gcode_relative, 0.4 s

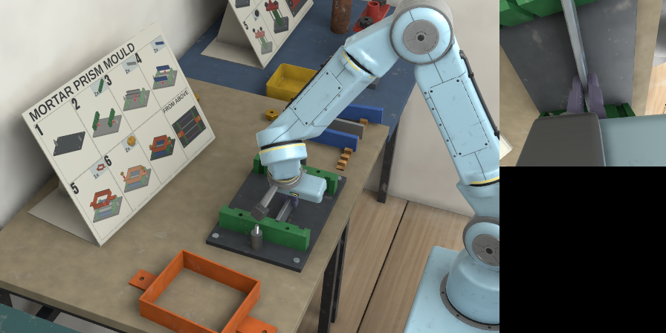R 474 -10 848, 1 -33 -95, -100 -1 0, 7. Camera 102 1130 1893, 29 -72 -63, -92 -39 2

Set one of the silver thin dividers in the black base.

G91 G1 X-0.8 Y0.2 Z-6.9 A0.0 B0.0 C0.0 S0.2
